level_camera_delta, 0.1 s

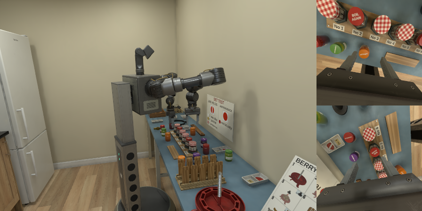R 243 469 1376, 0 100 0, -100 0 -5, 68. L 91 528 1563, 1 100 0, 22 0 -98, 68. Base. Camera 692, -1 22 97, 100 5 0

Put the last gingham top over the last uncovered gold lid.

R500500500 L489500499500500501500 B500500500
